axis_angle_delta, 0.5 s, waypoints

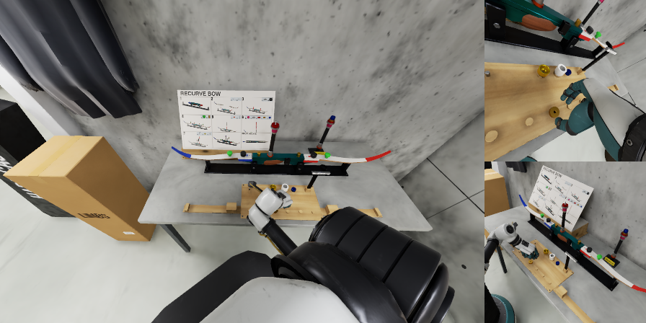R 265 -385 63, 0 0 -100, 16 -99 0, 38, tips 15 21 124, 24 73 125, 6 73 125, -10 40 66, -22 39 60. Base. Head -34 47. Camera 56 -49 756, 56 -38 -73, -57 -82 0

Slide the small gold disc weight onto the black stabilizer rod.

position: -0.1 0.0 -4.3; rotation: 0.01 0.01 1.00 10.1; gripper: 3.8; thumb: 0.0 0.0 0.0; index: 0.0 0.0 0.0; middle: 0.0 0.1 0.0; ring: 0.0 0.0 0.0; little: 0.0 0.0 0.0
base: 0.0 0.0 0.0
